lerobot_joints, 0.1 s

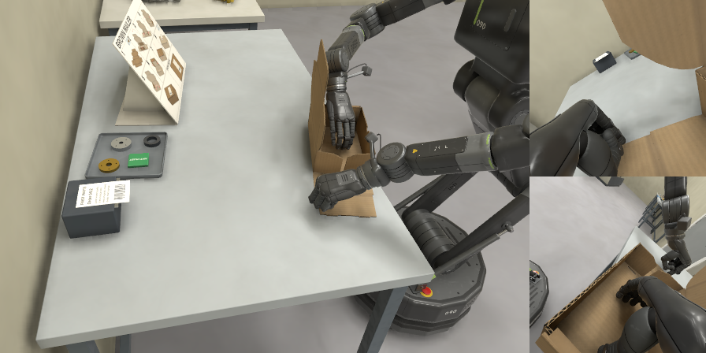R joints 46 33 -65 91 80 -59 -45, 415 -52 819, 0 1 -100, 3 100 1, 78, tips 15 0 125, 21 93 125, 4 93 125, -13 94 121, -28 95 107. L joints 71 43 -109 84 6 -27 102, 577 202 812, 23 -19 -95, -97 7 -25, 0, tips 21 -44 80, 17 -49 125, 6 -44 74, -10 -40 66, -22 -38 59. Torso joints 349. Base. Camera 925 904 1551, -21 -73 -65, -97 24 4
{"right_j1.pos": 46.1, "right_j2.pos": 32.6, "right_j3.pos": -65.4, "right_j4.pos": 90.9, "right_j5.pos": 79.7, "right_j6.pos": -58.9, "right_j7.pos": -45.4, "right_grip.pos": 81, "right_thumb_x.pos": 14.9, "right_thumb_y.pos": 0.4, "right_thumb_z.pos": 124.7, "right_index_x.pos": 20.7, "right_index_y.pos": 93.2, "right_index_z.pos": 125.2, "right_middle_x.pos": 4.4, "right_middle_y.pos": 93.4, "right_middle_z.pos": 125.0, "right_ring_x.pos": -12.6, "right_ring_y.pos": 94.4, "right_ring_z.pos": 121.4, "right_little_x.pos": -27.9, "right_little_y.pos": 95.4, "right_little_z.pos": 106.8, "left_j1.pos": 70.7, "left_j2.pos": 43.1, "left_j3.pos": -108.8, "left_j4.pos": 84.1, "left_j5.pos": 6.0, "left_j6.pos": -27.1, "left_j7.pos": 102.4, "left_grip.pos": 0, "left_thumb_x.pos": 21.5, "left_thumb_y.pos": -44.1, "left_thumb_z.pos": 80.2, "left_index_x.pos": 17.0, "left_index_y.pos": -49.1, "left_index_z.pos": 124.9, "left_middle_x.pos": 6.1, "left_middle_y.pos": -43.6, "left_middle_z.pos": 74.3, "left_ring_x.pos": -9.8, "left_ring_y.pos": -40.4, "left_ring_z.pos": 66.1, "left_little_x.pos": -22.0, "left_little_y.pos": -38.3, "left_little_z.pos": 59.4, "t1.pos": 349.4, "forward.pos": 0.0, "left.pos": 0.0, "turn_left.pos": 0.0}

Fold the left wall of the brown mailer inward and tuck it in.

{"right_j1.pos": 46.2, "right_j2.pos": 32.6, "right_j3.pos": -65.4, "right_j4.pos": 90.8, "right_j5.pos": 79.7, "right_j6.pos": -59.0, "right_j7.pos": -45.4, "right_grip.pos": 82, "right_thumb_x.pos": 15.5, "right_thumb_y.pos": 0.4, "right_thumb_z.pos": 124.6, "right_index_x.pos": 20.6, "right_index_y.pos": 92.6, "right_index_z.pos": 125.1, "right_middle_x.pos": 4.4, "right_middle_y.pos": 93.3, "right_middle_z.pos": 125.1, "right_ring_x.pos": -12.5, "right_ring_y.pos": 94.8, "right_ring_z.pos": 121.9, "right_little_x.pos": -27.9, "right_little_y.pos": 95.5, "right_little_z.pos": 107.2, "left_j1.pos": 67.8, "left_j2.pos": 47.5, "left_j3.pos": -106.5, "left_j4.pos": 91.8, "left_j5.pos": 3.5, "left_j6.pos": -34.7, "left_j7.pos": 104.5, "left_grip.pos": 0, "left_thumb_x.pos": 21.5, "left_thumb_y.pos": -44.0, "left_thumb_z.pos": 80.3, "left_index_x.pos": 17.1, "left_index_y.pos": -47.5, "left_index_z.pos": 124.7, "left_middle_x.pos": 6.5, "left_middle_y.pos": -44.3, "left_middle_z.pos": 75.0, "left_ring_x.pos": -10.0, "left_ring_y.pos": -39.7, "left_ring_z.pos": 66.4, "left_little_x.pos": -22.0, "left_little_y.pos": -38.3, "left_little_z.pos": 59.4, "t1.pos": 349.4, "forward.pos": -0.1, "left.pos": 0.1, "turn_left.pos": 0.0}
